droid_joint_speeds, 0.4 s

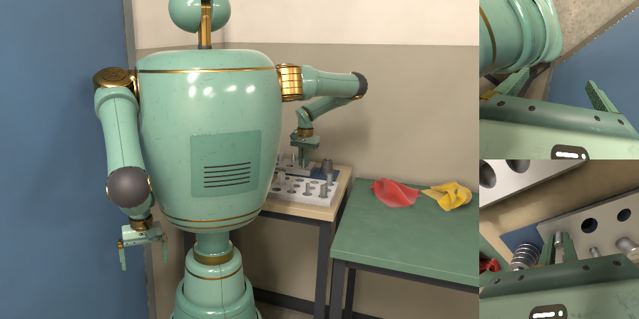R joints 79 77 -105 92 -115 71 -136, 384 -493 902, 0 0 -100, 72 70 0, 15. L joints -59 0 -8 130 15 -80 29, 33 205 775, 0 0 -100, 0 100 0, 110. Torso joints 408. Base. Camera -1053 256 1448, 90 -29 -31, -31 -95 0

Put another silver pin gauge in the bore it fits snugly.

[0.02, 0.02, 0.01, 0.03, -0.01, 0.03, -0.01, 0.74, 0.00, 0.00, 0.00, 0.00, 0.00, 0.00, 0.00, 0.00, 0.000, 0.000, 0.000, 0.000]
